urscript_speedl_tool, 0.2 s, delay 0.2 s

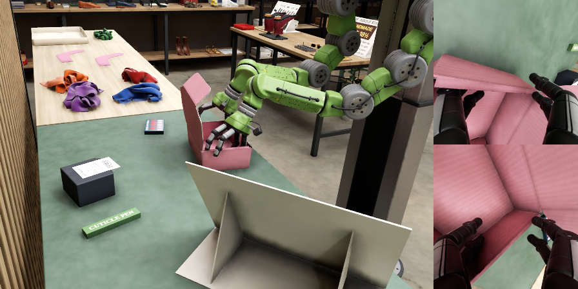R -10 576 1344, -52 85 -1, -83 -51 21, 84, tips 18 -48 147, 18 52 146, -18 48 146, -18 -49 146. L 41 580 1135, -46 85 -27, -63 -52 -58, 78, tips 18 48 147, 18 -45 147, -18 -48 146, -18 57 144. Base. Camera 637, 2 43 90, 100 -4 0

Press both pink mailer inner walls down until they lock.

speedl(in_tool([0.000, 0.000, 0.000, 0.00, 0.00, 0.00]), a=5) # right
rq_move(115) # right
set_thumb([0.000, 0.000, 0.000]) # right
set_index([0.000, 0.000, 0.000]) # right
set_middle([0.000, 0.000, 0.000]) # right
set_ring([0.000, 0.000, 0.000]) # right
speedl(in_tool([0.001, -0.002, 0.000, 0.00, 0.00, 0.00]), a=5) # left
rq_move(102) # left
set_thumb([0.000, 0.000, 0.000]) # left
set_index([0.000, -0.015, 0.000]) # left
set_middle([0.000, 0.000, 0.000]) # left
set_ring([0.000, -0.023, 0.000]) # left
set_base([0.000, 0.000, 0.00])
